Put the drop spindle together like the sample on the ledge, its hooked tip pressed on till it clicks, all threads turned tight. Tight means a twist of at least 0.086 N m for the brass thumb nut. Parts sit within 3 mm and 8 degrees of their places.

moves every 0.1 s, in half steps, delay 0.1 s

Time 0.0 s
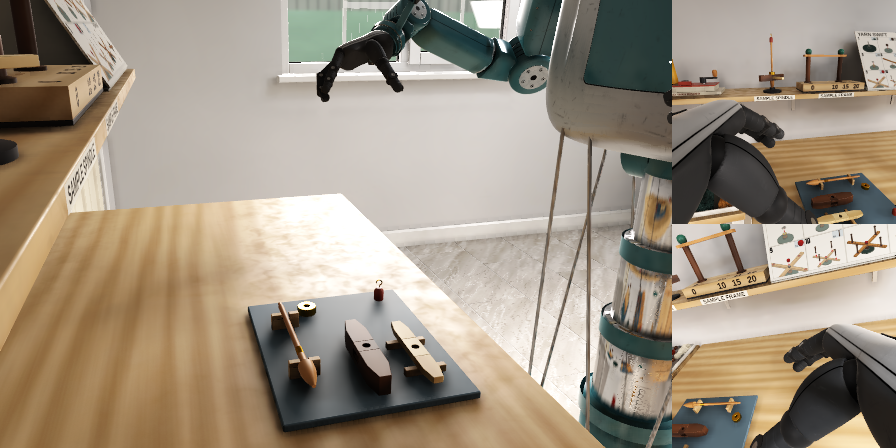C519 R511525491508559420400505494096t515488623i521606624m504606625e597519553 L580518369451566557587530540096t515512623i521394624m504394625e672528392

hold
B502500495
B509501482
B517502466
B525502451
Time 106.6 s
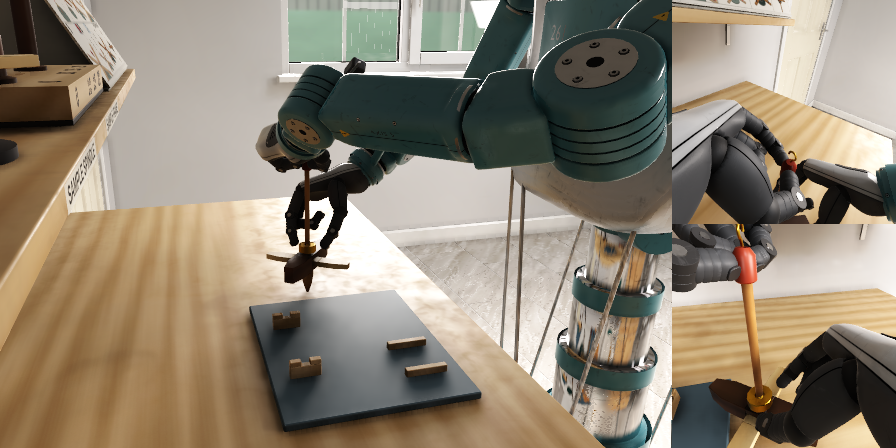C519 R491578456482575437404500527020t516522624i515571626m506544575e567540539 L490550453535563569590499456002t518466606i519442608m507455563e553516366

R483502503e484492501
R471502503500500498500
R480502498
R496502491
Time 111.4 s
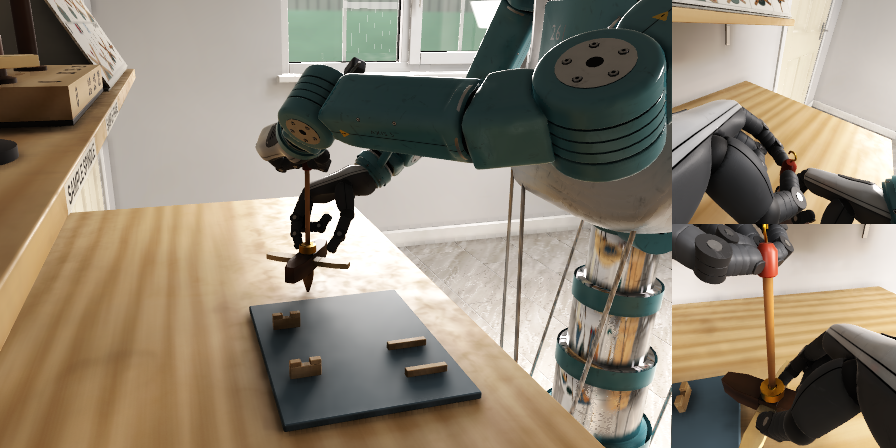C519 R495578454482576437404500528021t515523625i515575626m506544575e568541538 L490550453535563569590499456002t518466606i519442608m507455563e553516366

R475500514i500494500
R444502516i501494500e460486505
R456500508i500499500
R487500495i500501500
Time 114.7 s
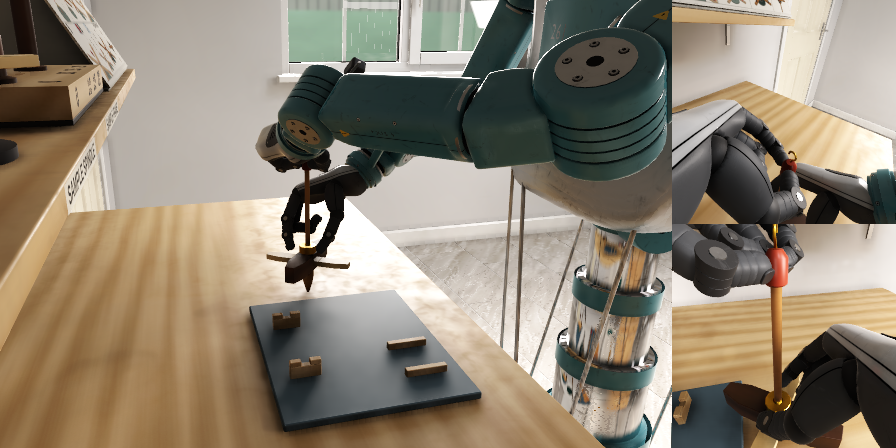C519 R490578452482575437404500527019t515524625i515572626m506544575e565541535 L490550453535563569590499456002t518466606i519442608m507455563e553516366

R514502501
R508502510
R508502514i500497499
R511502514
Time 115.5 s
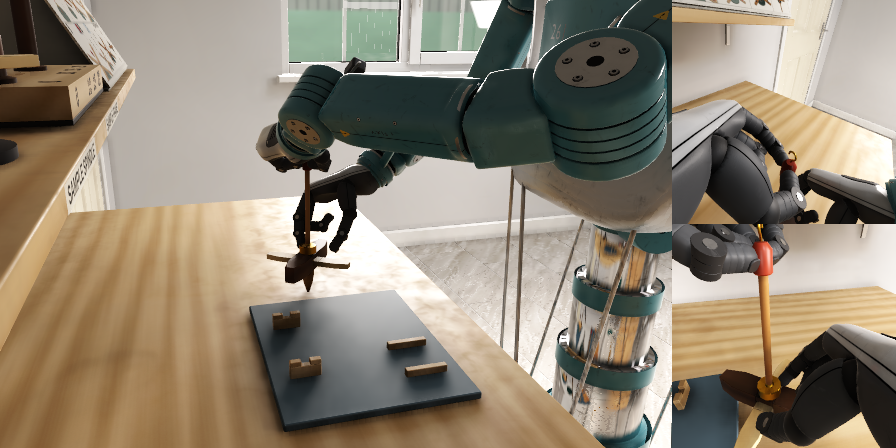C519 R494579455482575437404500527020t515523624i515572625m506544575e568540539 L490550453535563569590499456002t518466606i519442608m507455563e553516366

R456500508i500499500
R485500495i500502501
R500500488
R499500484t502504500i500501500
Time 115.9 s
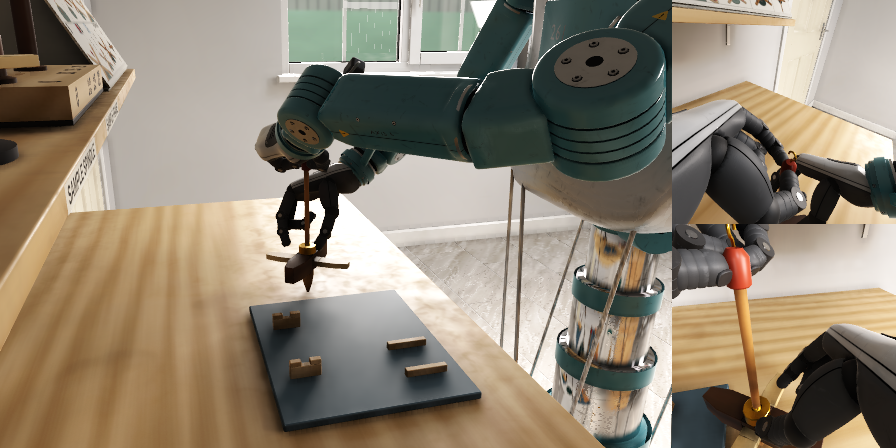C519 R488578456483576437404501527023t513519625i515571625m506544575e563539538 L490550453535563569590499456002t518466606i519442608m507455563e553516366

R496502481t503505500
R495500483
R505500487t503507499
R514498492t502508499
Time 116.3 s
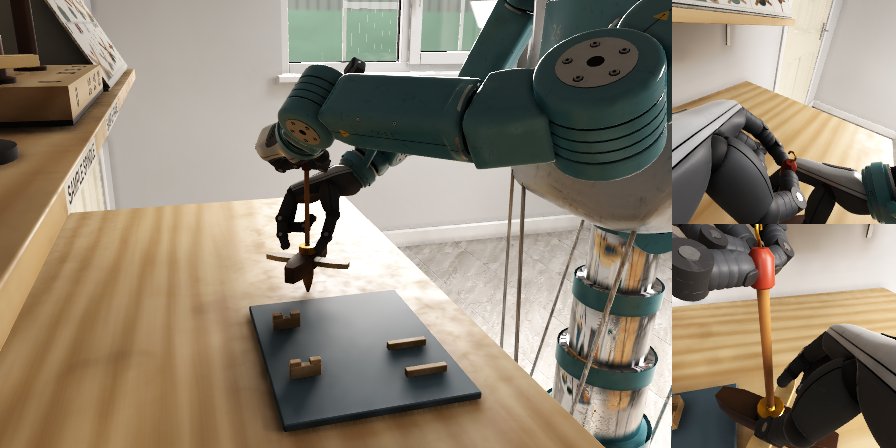C519 R488578452483576437404501527024t515519625i515571625m506544575e563540536 L490550453535563569590499456002t518466606i519442608m507455563e553516366

R513498496t502507499
Rt501503499
Rt499498500
hold
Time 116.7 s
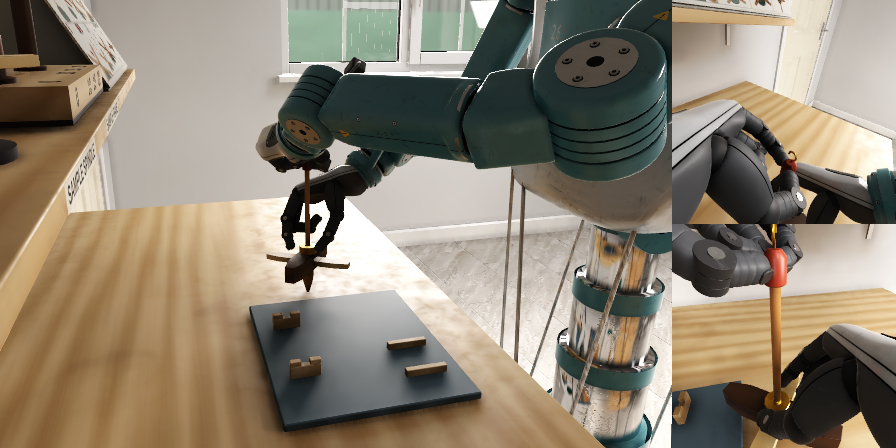C519 R490578452482576437404500527018t516524624i515571625m506544575e565541536 L490550453535563569590499456002t518466606i519442608m507455563e553516366

Rt499497501
hold
R502502498
R511502496
R517502495
R514500501
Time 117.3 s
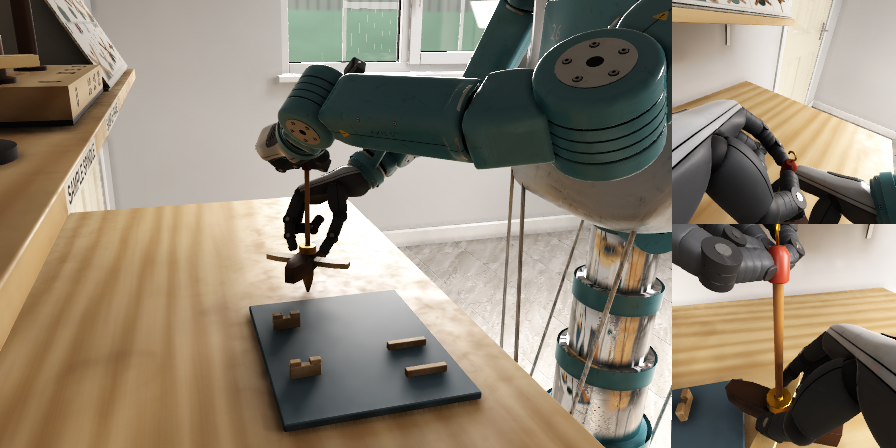C519 R492578451482576437404500528021t515522625i515572625m506544575e566541535 L490550453535563569590499456002t518466606i519442608m507455563e553516366

R508500510
R508502514i500497500
R510502514i500496500
R512502510i500495500
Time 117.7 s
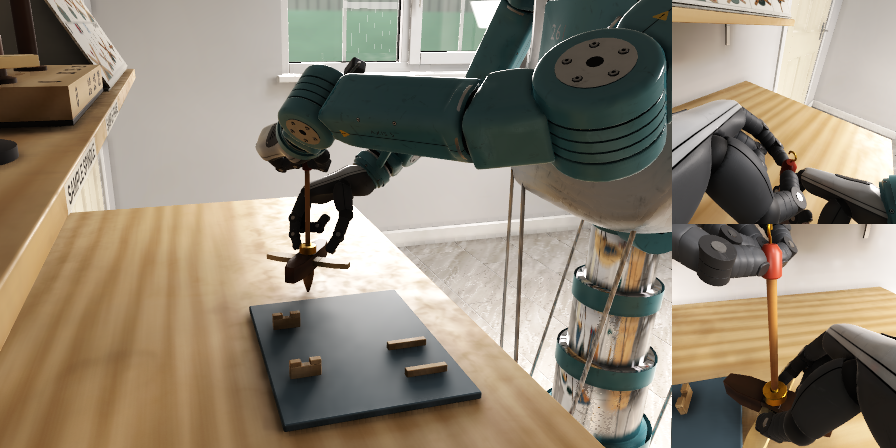C519 R494578454482576437404500527022t515522625i515575626m506544575e568541538 L490550453535563569590499456002t518466606i519442608m507455563e553516366

R511500508
R492500511i500494499
R475500512
R478500510
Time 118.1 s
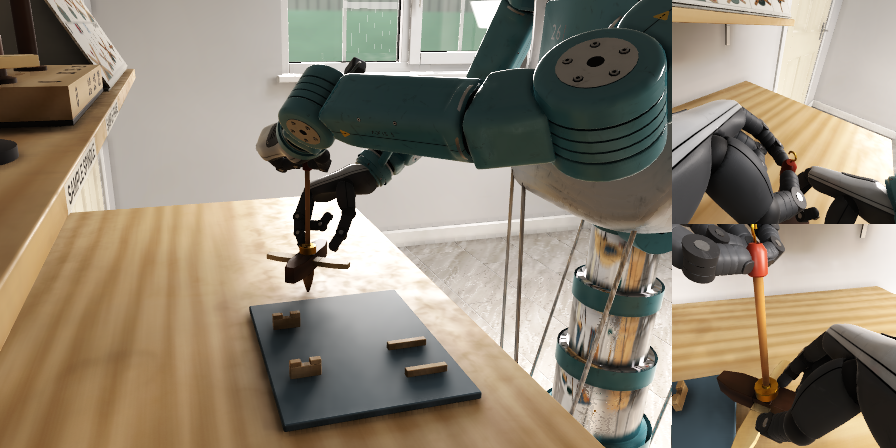C519 R493578456482576437404500527019t515522625i515570625m506544575e567540539 L490550453535563569590499456002t518466606i519442608m507455563e553516366

Ri500501500
R498500502i500502500
hold
hold
hold
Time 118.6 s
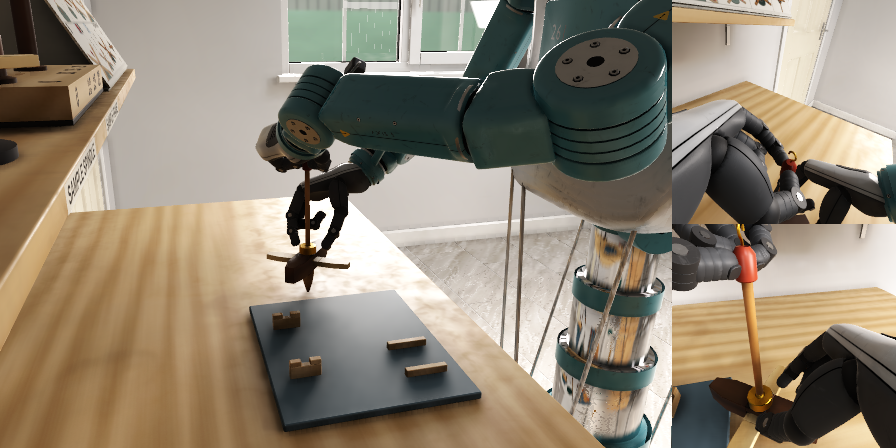C519 R491578456482576437404500527020t515522625i515571625m506544575e567540540 L490550453535563569590499456002t518466606i519442608m507455563e553516366

R497500495500486500500
R494500491500470500500e456470530
R490500488500464500500
R492500490498464500500
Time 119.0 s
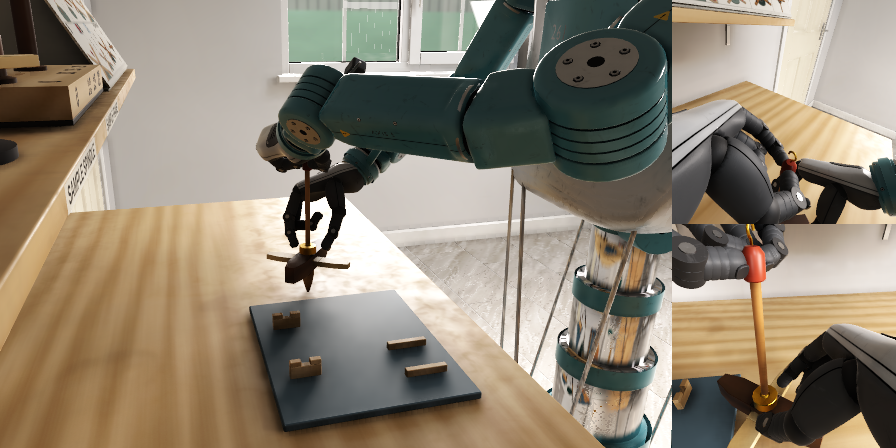C519 R491578455493576435401500511020t515522625i515571625m506544575e559535544 L490550453535563569590499456002t518466606i519442608m507455563e553516366

R494502491500468500500
R493504493500474500500
R493504493500476500500
R495504495500478500500
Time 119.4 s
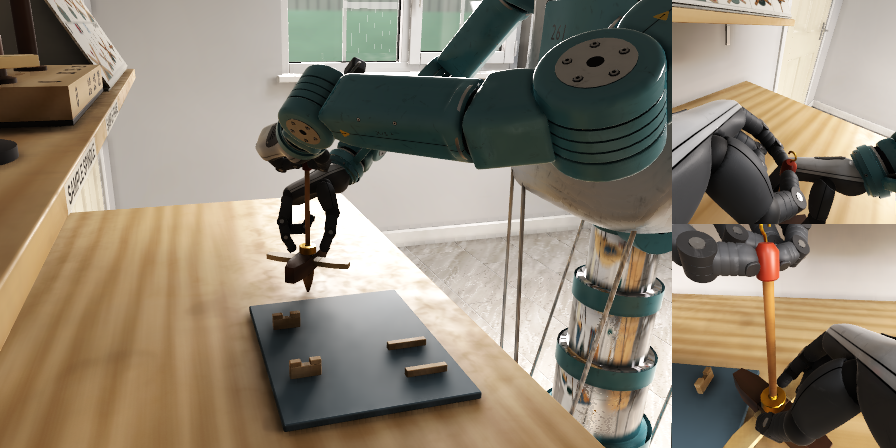C519 R490579453507576435401500489020t515522625i515571625m506544575e550528547 L490550453535563569590499456002t518466606i519442608m507455563e553516366

R497502495500486500500
hold
R500500500
Rt500504500i500498500
Rt500506500i500496500
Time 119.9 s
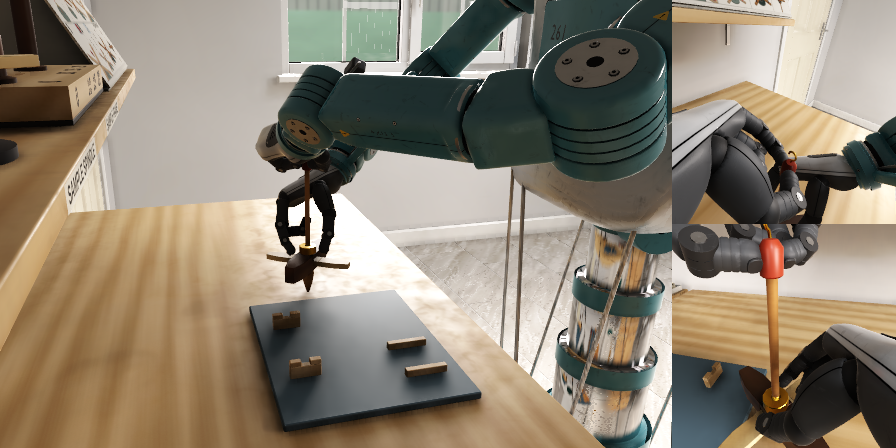C519 R490579452511576435401500483020t515522625i515571625m506544575e547526547 L490550453535563569590499456002t518466606i519442608m507455563e553516366

Rt500506500i500496500
Rt500506500i500496500
Rt500500499i500496500
Ri500496500
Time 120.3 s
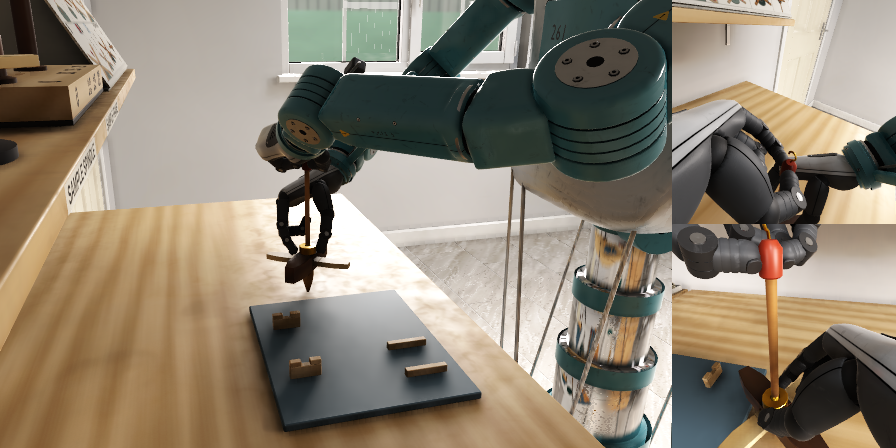C519 R490579452511576435401500483013t515527625i515567625m506544575e547526547 L490550453535563569590499456002t518466606i519442608m507455563e553516366

Ri500495500
Ri500495500
Rt500503500i500497499
Rt500511498i501491497m500500497
Rt501518495i502484494
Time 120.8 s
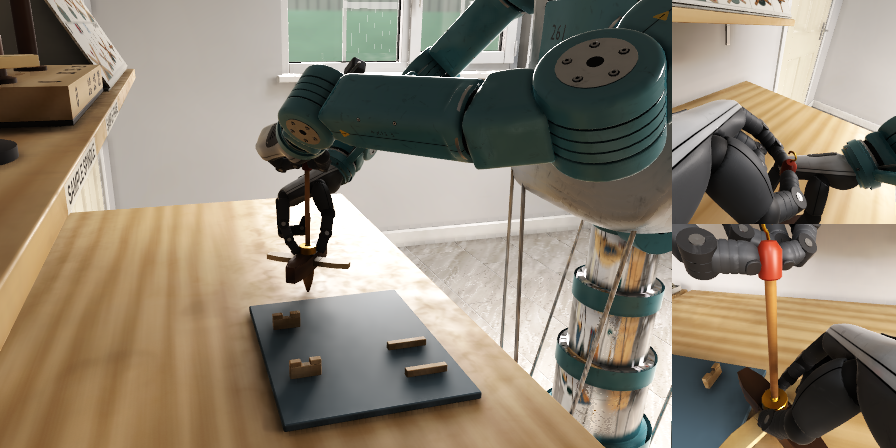C519 R490579452511576435401500483012t515527624i515563625m506544574e547526547 L490550453535563569590499456002t518466606i519442608m507455563e553516366

Rt502520494i503482493m500500497
Rt502520494i503482493m500500497
Ri503482494m500500497
Rt501513497i502488497m500500497
Rt500508498i501493498m500500497
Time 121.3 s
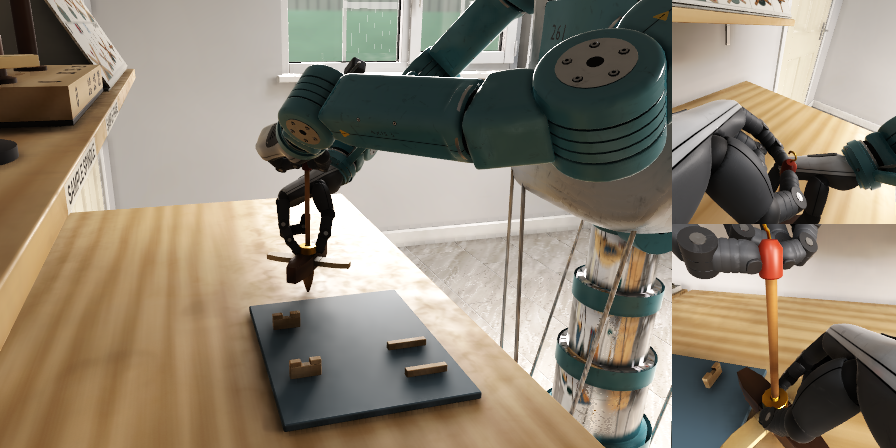C519 R490579452511576435401500483010t515528624i515563625m506544569e547526547 L490550453535563569590499456002t518466606i519442608m507455563e553516366

Ri501492498m500500497
Rm500500497
Rm500500497 L500504498
L500500498t501483491i503517487
Rm500501498 L500500500t500494497i501507496
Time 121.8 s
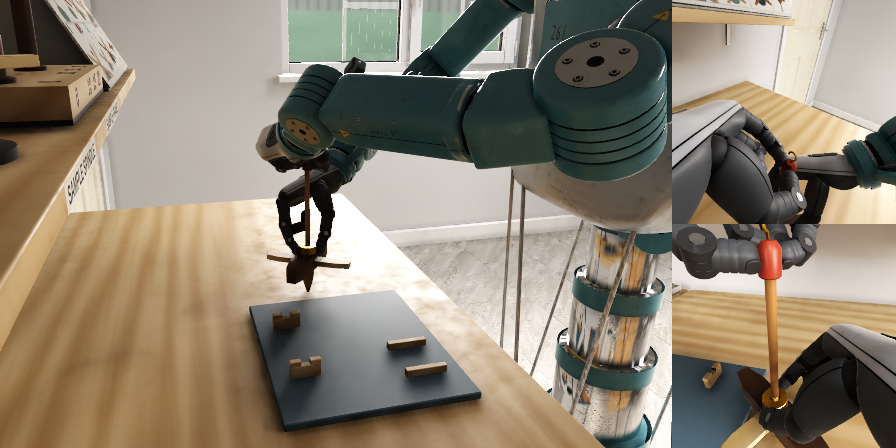C519 R490579452511575435401500483011t515528624i515563625m506544564e547526547 L490550453535563569590498456002t518466607i519442608m507455563e553516365

Lt500501500i500499500
Lt500502500
Lt500502500i500497500
Lt500503500i500497500
Lt500505500i499493500m500500502
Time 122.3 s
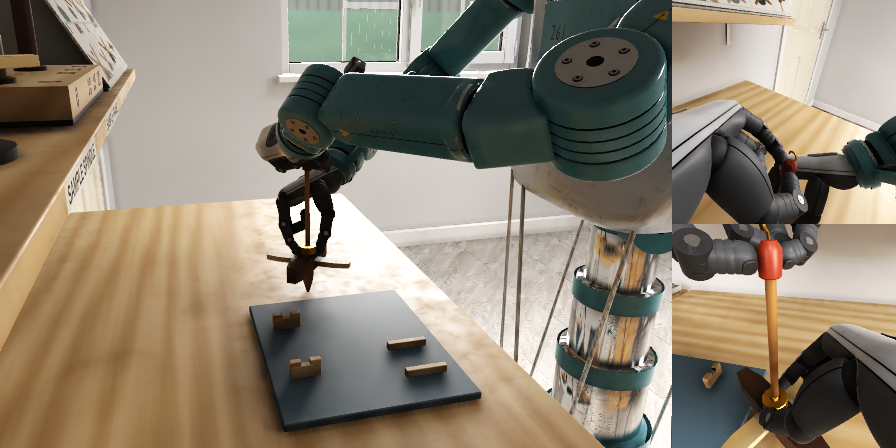C519 R490579452511576435401500483012t515528624i515563625m506545563e547526547 L490550453535563569590498456006t518468606i519440608m507455563e553516366

Lt499507500i498492500m500501506
Lt499505500m500502507
Lm500501507
L498498498t500501500i500498499m499500505
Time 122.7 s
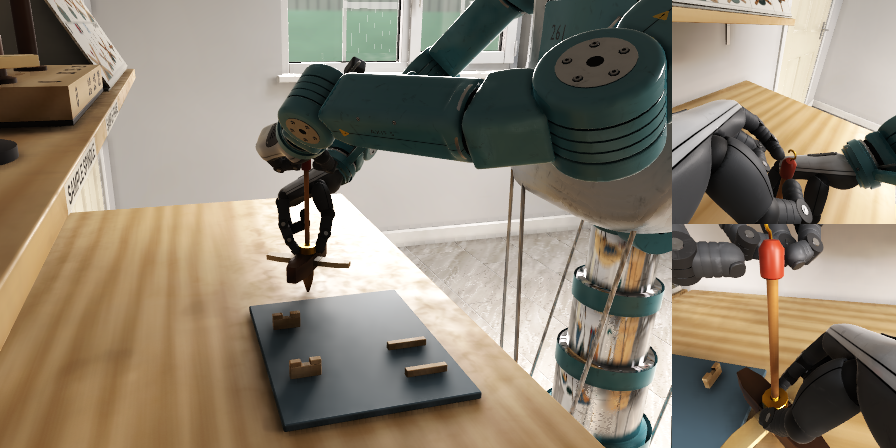C519 R490579452511576435401500483012t515528624i515563625m506545563e547526547 L490550453535563569590498456015t517475606i517432608m507457570e553516366

L492486486t499506500i499494499m499499504
L485478471
L480490455493498503500
L478512445487496506500
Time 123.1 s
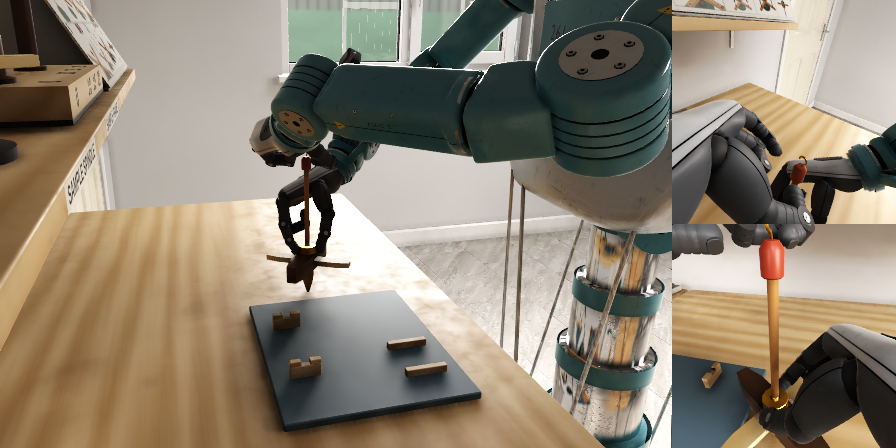C519 R490579452511576435401500483012t515528624i515563625m506545563e547526547 L488547447534565568590498457024t516481606i516426607m506456574e553514363

L480540443482492509500
L486562446480492510500
L489570453480492510500
L490564457480492510500
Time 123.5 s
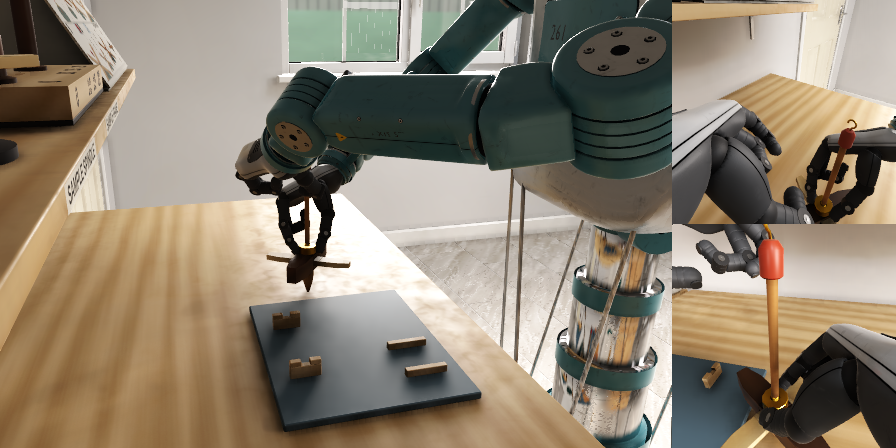C519 R490579452511576435401500483012t515528624i515563625m506545563e547526547 L484559436526576560592499462024t516481606i516426607m506456574e555515360

L492550466484494509500
L494534478489496506500
L498518489e499496496
L498504498
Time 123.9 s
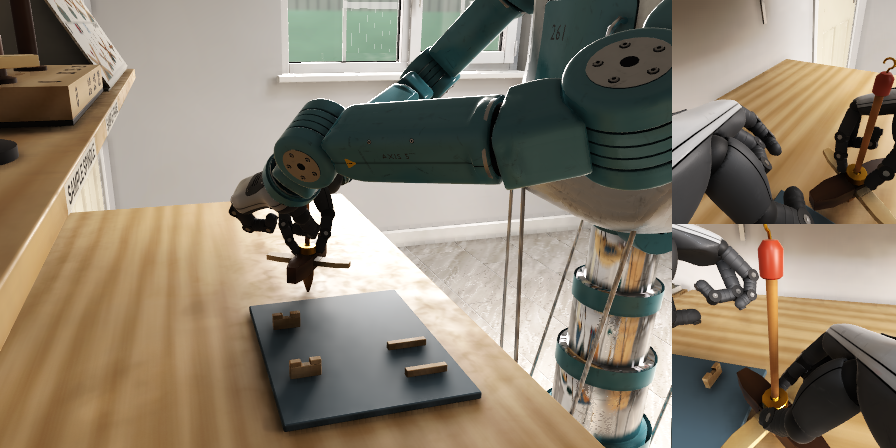C519 R490579452511576435401500483012t515528624i515563625m506545563e547526547 L483567430520582554594500465024t516481606i516426607m506456574e556515359

hold
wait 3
Lt500500501i500499502m500501501
Lt501504509i500492511m500500512
Lt501514516i501481517m499487534
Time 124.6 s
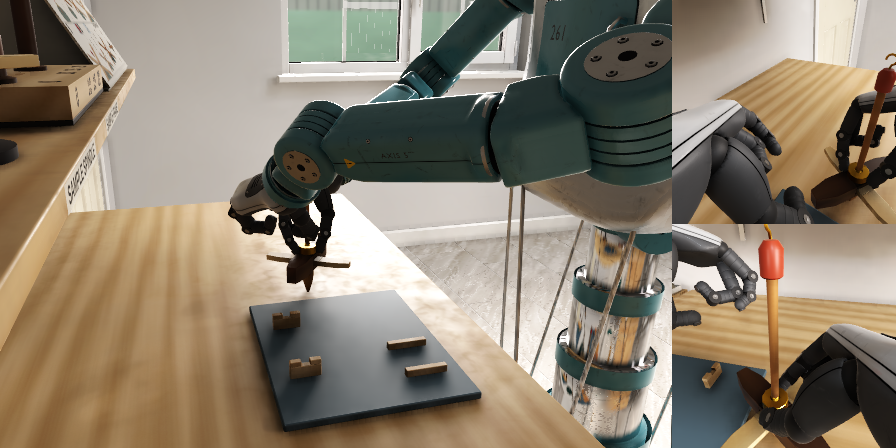C519 R490579452511576435401500483012t515528624i515563625m506545563e547526547 L482567430520582554594500465025t516481607i516425609m506457575e556515358

Lt500525515i505474513m499456547
Lt499525508i507479505m501442537
Li506490500m502453516
Lt499508499i503497500m502474502
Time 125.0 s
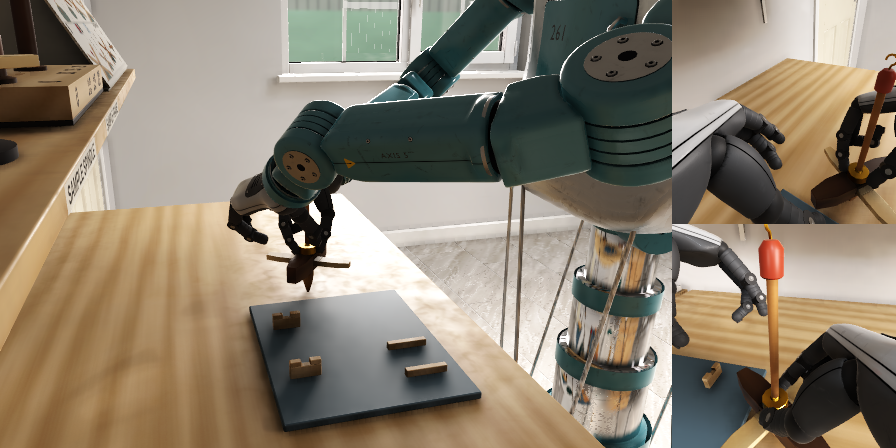C519 R490579452511576435401500483012t515528624i515563625m506545563e547526547 L482567430520582554594500465089t516507624i522396625m505409626e556515358

Lt499503499i501499500
hold
Lm500499499
hold
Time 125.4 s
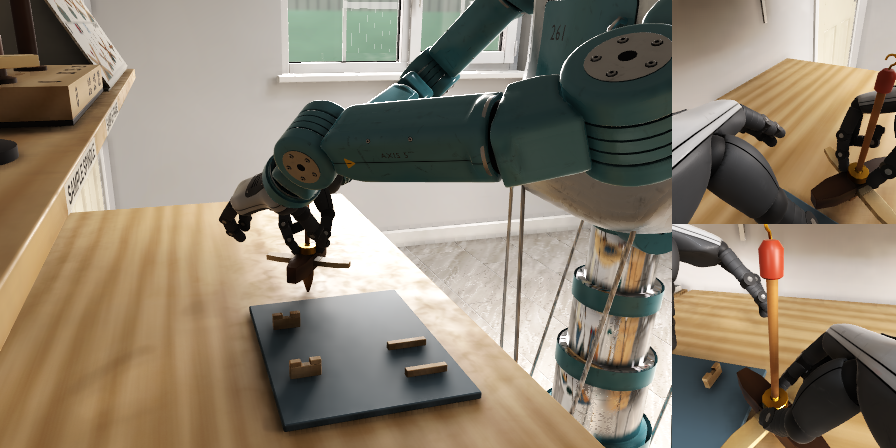C519 R490579452511576435401500483012t515528624i515563625m506545563e547526547 L482567430520582554594500465096t515512623i523394624m507393626e556515358

L502504502t500492501i500504501m500504499
L506516513500498500500t500486501i500509501m500510500
L508528524502496498500t500484501i501512500m500513500
L511536529504496499500t500487500m500513500
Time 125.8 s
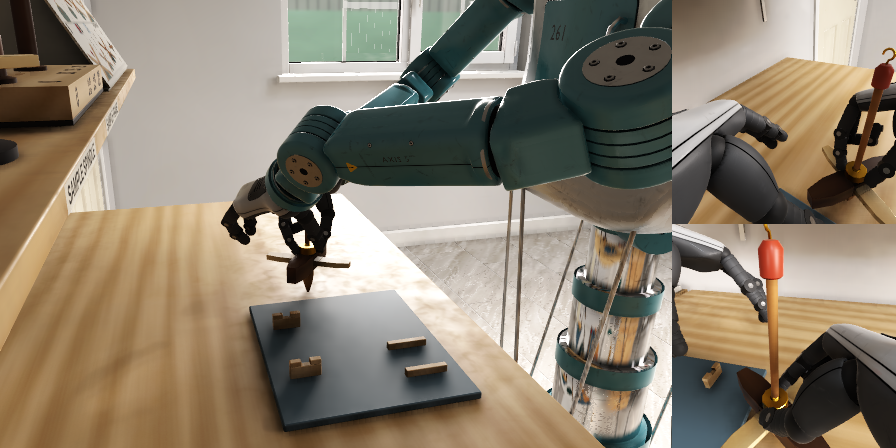C519 R490579452511576435401500483012t515528624i515563625m506545563e547526547 L483570433520581555594500466080t515499624i523405626m507403625e556517360

L511536527504496499500t500487500i500509499m500512500
L509534526t500486500i500511500m500512500
L508530524t500493500i500513500m500512500
L506526520t500496500i500512500m500511500
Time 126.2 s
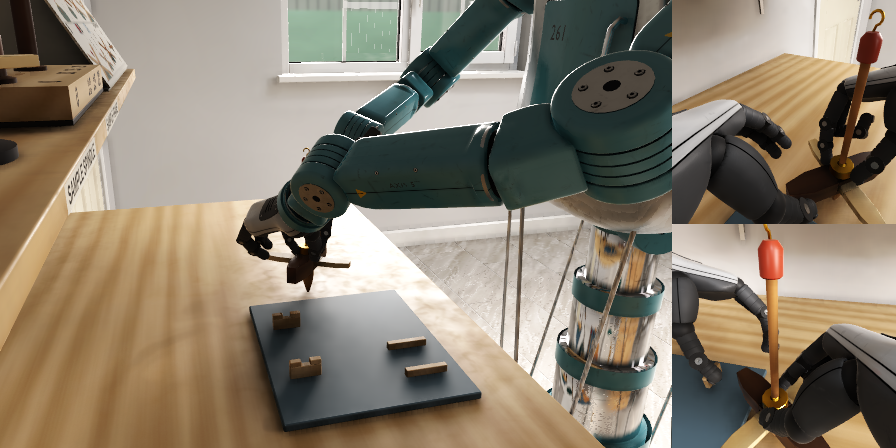C519 R490579452511576435401500483012t515528624i515563625m506545563e547526547 L485577438520580557595500468051t515484624i524418625m507418625e557521365

L507522516502498500500t500498500i500505500m500505500
L504518513i500504500m500504500
L504516513t500497500i500505500m500505500
L504516511t500496500
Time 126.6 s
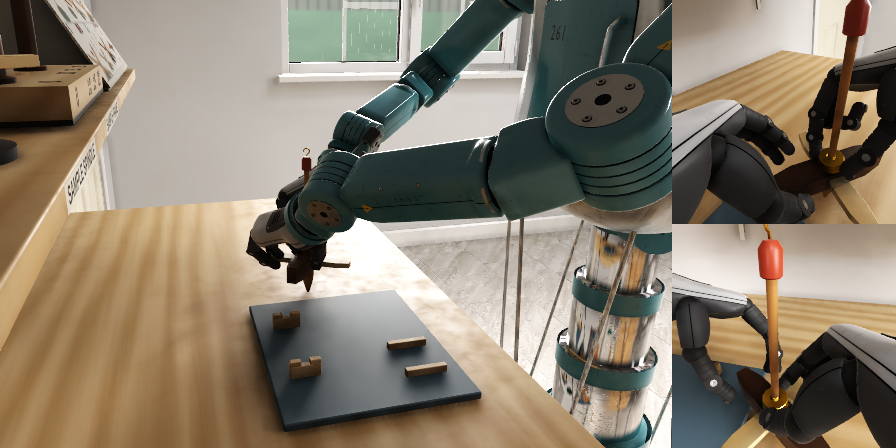C519 R490579452511576435401500483012t515528624i515563625m506545563e547526547 L486581442519579558595500469041t515482624i524426625m507426625e558523368

L502514509t500496500i500504500m500505500
Lt500496500i500504500m500505500
Lt500496500i500504500m500505500
L500500500t500496500i500504500m500505500
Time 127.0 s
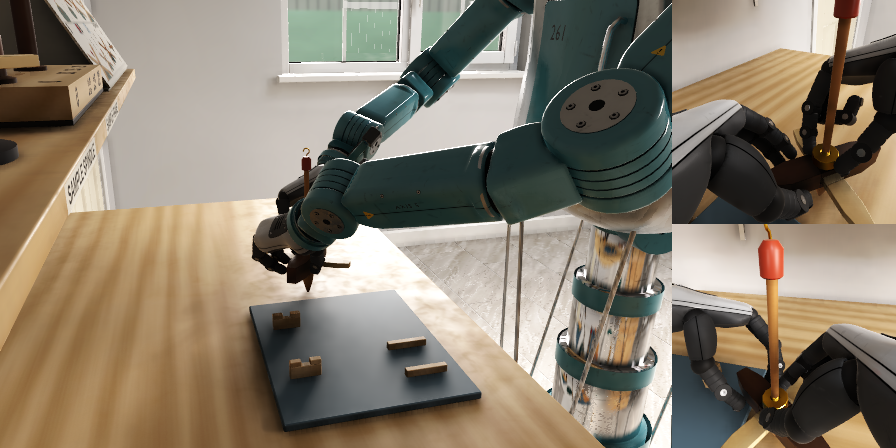C519 R490579452511576435401500483012t515528624i515563625m506545563e547526547 L487583443519579558595500469030t515478624i524431625m507432625e558524369

Lt500496500i500504500m500505500
Lt500496500i500504500m500505500
Lt500495500i500504500m500505500
Lt499500500i500504500m500499500
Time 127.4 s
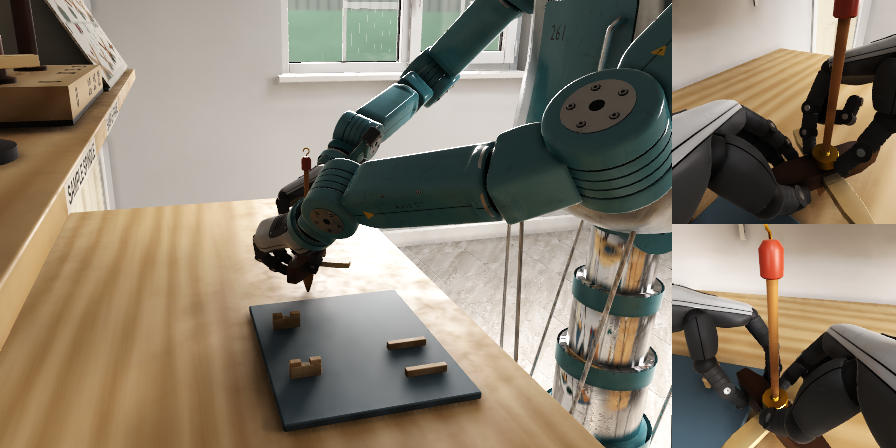C519 R490579452511576435401500483012t515528624i515563625m506545563e547526547 L487583443519580558595500469023t516475625i524436625m507437626e558524369

Lt500498499i500501500m500502499
Lt500487497i499504499m499506498
Lt502477493i499508497m499511496
Lt502472491i498512496m499513495
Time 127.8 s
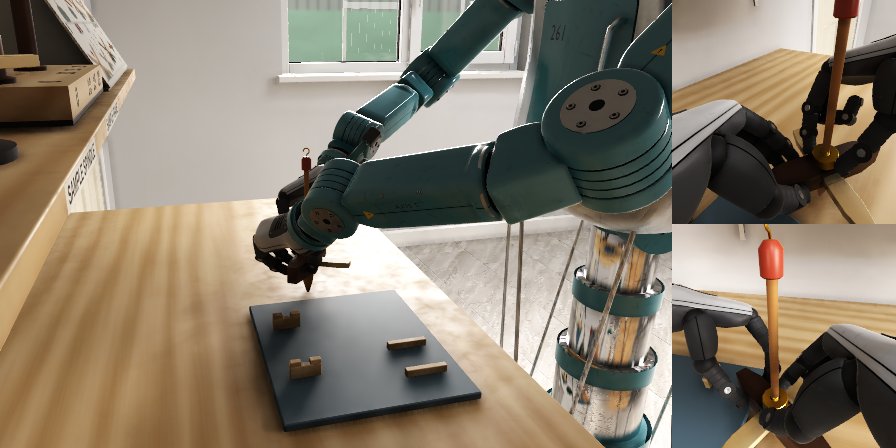C519 R490579452511576435401500483011t515528624i515563625m506545563e547526547 L487583443519580558595500469021t515473624i524437625m506437626e558524369

Lm499513494
Li498512496m499514494
hold
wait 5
R502500498500508500500t501509498i502490497m500500499 L502500498500496498500
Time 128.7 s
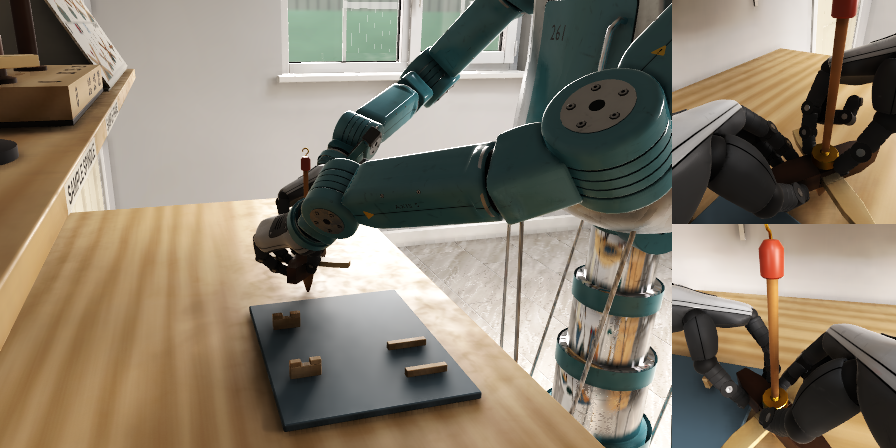C519 R490579452511576435401500483011t515528624i515563625m506545563e547526547 L487583443519579558595500469020t515472624i523437625m505437625e558524369

R502500498500518500500t501510498i502489497 L502500498500492500500
R504502499500524500500t501511498 L504500499500490500500
R504500501500526500500t501513497i502487496 L504500499500490500500
R502500500500526500500t501515496i502484495 L504500499500490500500
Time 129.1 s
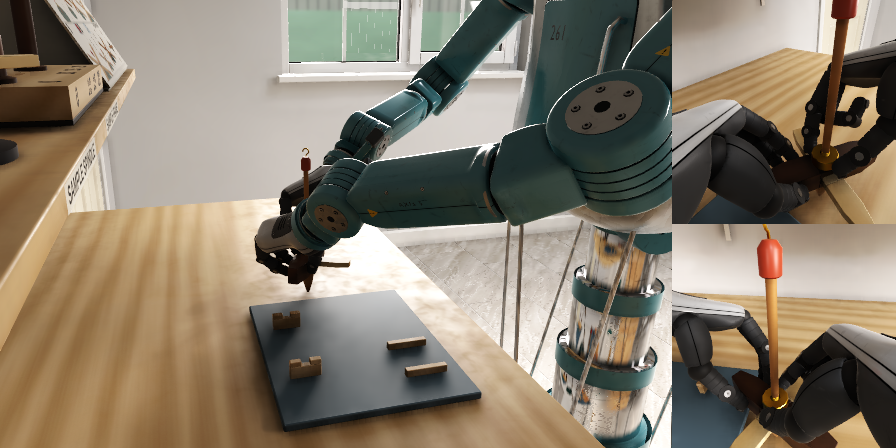C519 R490579452502575434400500496011t515528624i516563625m506545563e555533544 L487583443516579559597500474020t515472624i523437625m505437625e559524367

R502502498500524500500t502518495i503482494 L504500499500490500500t503475491m500513494e504498491
R502502498500524500500t501511497i501488496e527522477 L506500499500490500500
R502500498500524500500 L506500499498490500500
R502500498500524500500t502514496i502486495 L504500501500490500500
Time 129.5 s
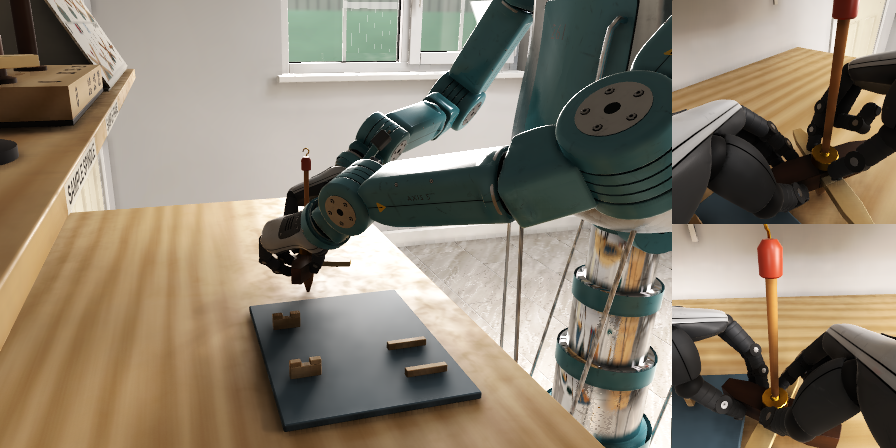C519 R490579452491575435401500515011t515528624i515563625m506545562e561538539 L488583442511580560598500481020t515472624i523437625m506437625e561525365

R502502500500524500500t502513496i502488496 L504500501500490500500
R502500500502524500500t502512497 L504500499500490500500
R502500498502524500500t501512497 L504500499500490500500
Rt501510498i502489497
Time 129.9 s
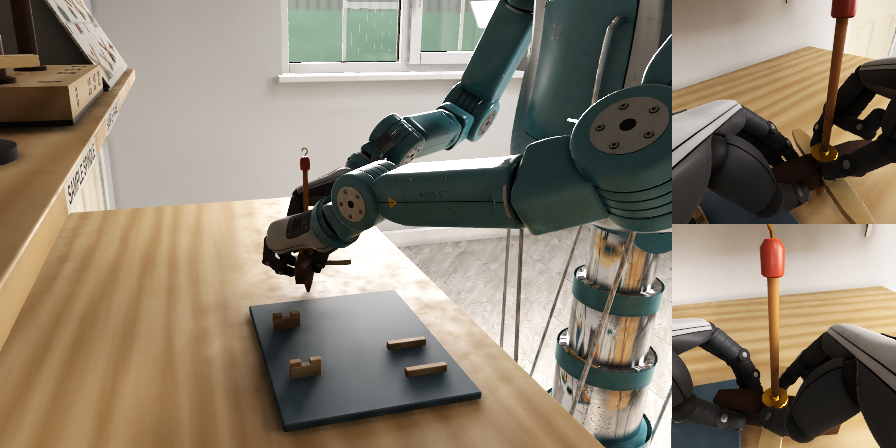C519 R490579452479576438405500532011t516528624i515563625m506545562e567543533 L489583442507580560599500489020t515472624i523437625m506437625e564528365

R500500498500504500500
hold
R500500500t501511497
hold
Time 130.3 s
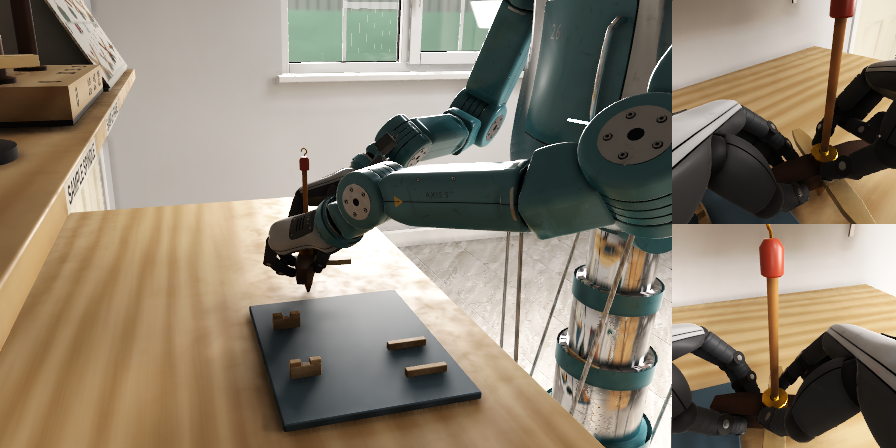C519 R490579452477576439407500536011t516528624i516563625m506545562e568543532 L489583442506580560600500490020t515472624i523437625m506437625e565528365

hold
Lt501479494i499510497m500511496
Lt500491498i499504499m500505498
Lt500501500i500499500m499500500
Li500499500m500499500
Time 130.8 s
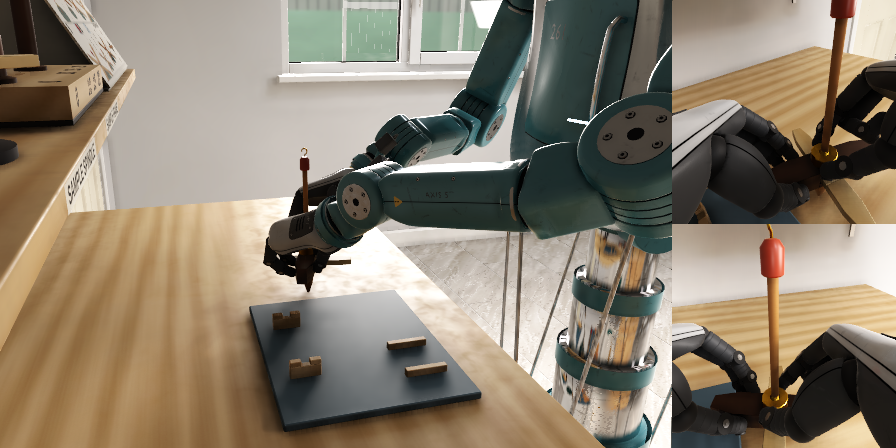C519 R490579452477576439407500536011t516528624i516563625m506545562e568543532 L489583442506580560600500490020t515473624i524437625m506437626e565528365

Lt500501500i500498500m500498500
Lt500501500i500498500m500498500
Lt500504500i500496500m500495500
Lt500507500i500493500m500492500
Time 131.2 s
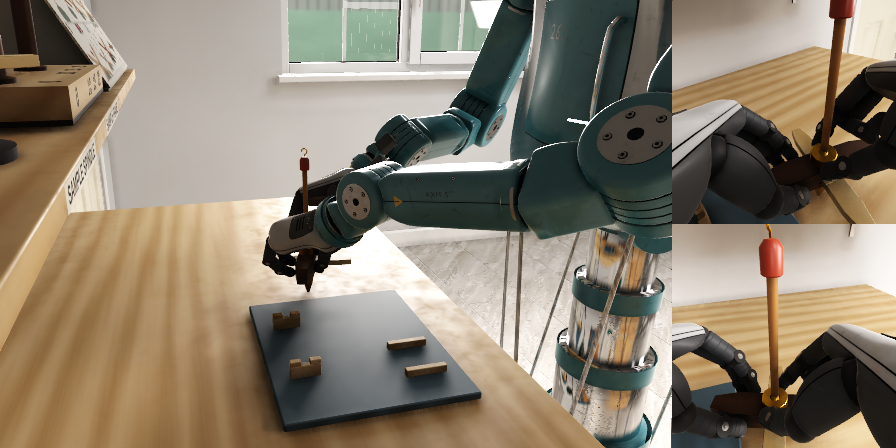C519 R490579452477576439407500536011t516528624i516563625m506545562e568543532 L489583442506580560600500490026t515475625i523434625m506434626e565528365

Lt500504500
Li500496500
hold
hold
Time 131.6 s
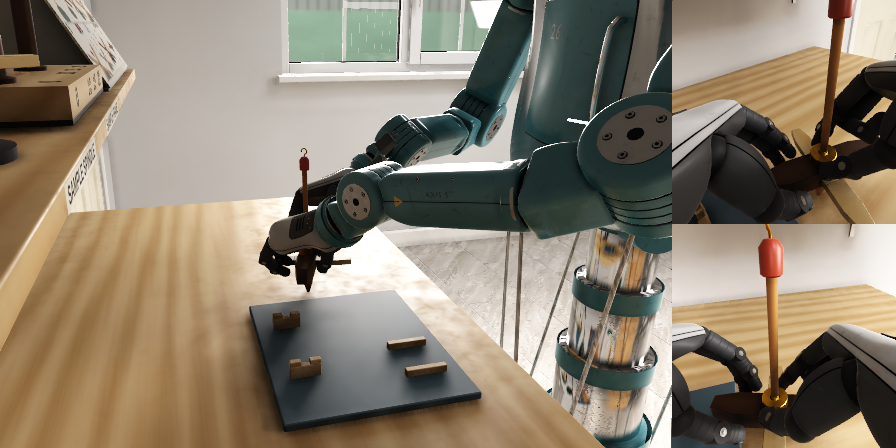C519 R490579452477576439407500536011t516528624i516563625m506545562e568543532 L489583442506580560600500490037t515480625i524427625m506427626e565528365

Lt500497500i500502500m500503500
L498486489t500496499i500501499m500502499
L497468475t501489498i500505499m500505498
L490452455t500499500i501500500m500501500
L485444440t500493499i500503500m500504499
